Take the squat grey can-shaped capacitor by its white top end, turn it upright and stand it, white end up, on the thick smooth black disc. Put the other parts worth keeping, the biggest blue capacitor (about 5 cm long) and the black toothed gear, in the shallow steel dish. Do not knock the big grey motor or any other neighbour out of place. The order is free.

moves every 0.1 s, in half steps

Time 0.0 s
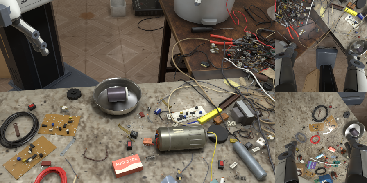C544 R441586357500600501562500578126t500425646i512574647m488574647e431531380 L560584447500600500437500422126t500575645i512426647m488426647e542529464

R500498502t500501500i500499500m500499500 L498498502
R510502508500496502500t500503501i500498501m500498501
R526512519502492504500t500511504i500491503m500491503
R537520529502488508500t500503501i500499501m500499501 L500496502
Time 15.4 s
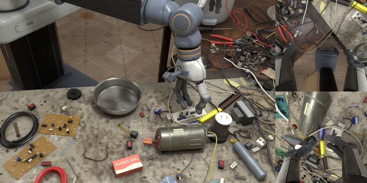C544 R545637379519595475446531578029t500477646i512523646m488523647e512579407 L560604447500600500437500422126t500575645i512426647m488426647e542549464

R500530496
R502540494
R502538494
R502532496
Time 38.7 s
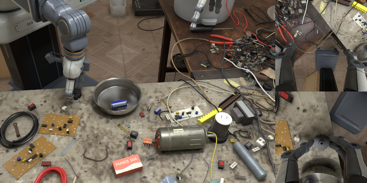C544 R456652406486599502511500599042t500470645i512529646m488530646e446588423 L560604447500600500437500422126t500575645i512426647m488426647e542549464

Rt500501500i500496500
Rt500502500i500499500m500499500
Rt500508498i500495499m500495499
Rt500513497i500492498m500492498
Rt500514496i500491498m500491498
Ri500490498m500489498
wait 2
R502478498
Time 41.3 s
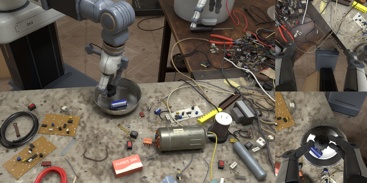C544 R485642400487599506536500593039t500472645i512527646m488529647e473580413 L560604447500600500437500422126t500575645i512426647m488426647e542549464

R500532502
R500526502
R500516502
R498512500t500510498i500492498m500492498
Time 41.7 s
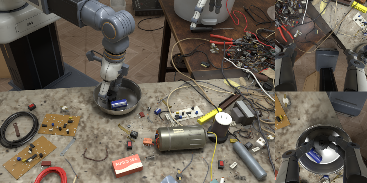C544 R485647401487599506536500593039t500472645i512527646m488529647e473585413 L560604447500600500437500422126t500575645i512426647m488426647e542549464

R498504500t500503499i500497499m500497499
Rt500499500i500501500m500501500
Rt500498500i500502500m500502500
Rt500497500i500504500m500503500
Rt500496500i500505500m500504500
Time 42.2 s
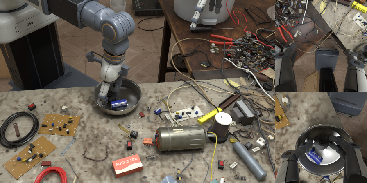C544 R485648400487599506536500593043t500470645i512530647m488531647e473586413 L560604447500600500437500422126t500575645i512426647m488426647e542549464

Rt500494500i500505500m500505500
Ri500504500m500503500
Rt500497500
hold
hold
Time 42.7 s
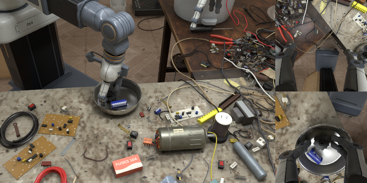C544 R485648400487599506536500593053t500464645i512535646m488535646e473586413 L560604447500600500437500422126t500575645i512426647m488426647e542549464

hold
R500480502498502500500
R500460502
R498436502
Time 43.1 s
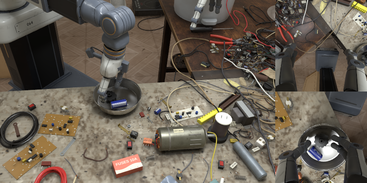C544 R485643400487599505537500593053t500464645i512535646m488535646e473583413 L560604447500600500437500422126t500575645i512426647m488426647e542549464

R498422500t500497500i500503500m500503500
R498414500
R498412500t500496500i500504500m500504500
R498414502t500497500i500503500m500504500
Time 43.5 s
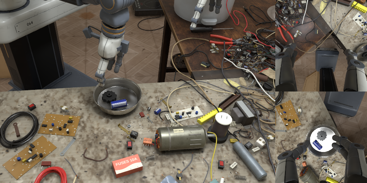C544 R485626400487599505537500593060t500461645i512538646m488538646e473569413 L560604447500600500437500422126t500575645i512426647m488426647e542549464

R500418502t500496500i500504500m500504500
R500432502
R500448500
R498472500
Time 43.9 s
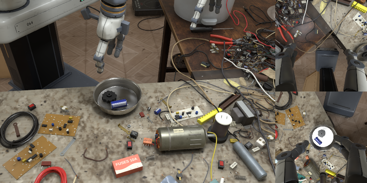C544 R485613400487599505536500593066t500458645i512541646m488541646e473558413 L560604447500600500437500422126t500575645i512426647m488426647e542549464

hold
R498498502
hold
hold
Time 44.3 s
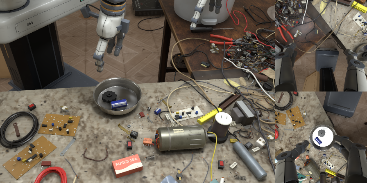C544 R485613400487599505537500593066t500458645i512541646m488541646e473557413 L560604447500600500437500422126t500575645i512426647m488426647e542549464

hold
hold
hold
hold
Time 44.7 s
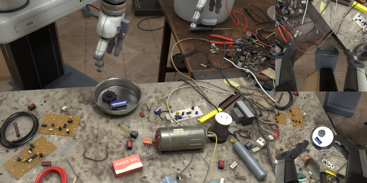C544 R485613400487599505537500593066t500458645i512541646m488541646e473557413 L560604447500600500437500422126t500575645i512426647m488426647e542549464

hold
hold
hold
hold
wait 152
done
